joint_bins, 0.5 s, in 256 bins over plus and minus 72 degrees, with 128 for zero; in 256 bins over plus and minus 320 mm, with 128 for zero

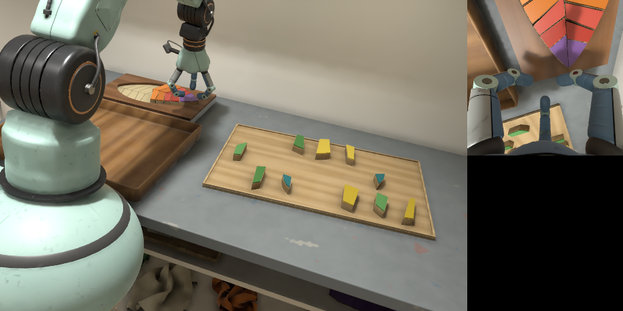R joints -1 36 96 6 33 37, 547 25 82, 13 6 -99, 75 -65 6, 41, tips 0 -29 132, 25 14 133, -25 14 133. Torso joints 278. Base. Camera -535 -459 600, 82 26 -51, 35 -93 10

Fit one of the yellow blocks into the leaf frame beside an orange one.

154 124 137 137 127 80 73 128 128 128 128 128 128 128 128 128 128 128 128 128
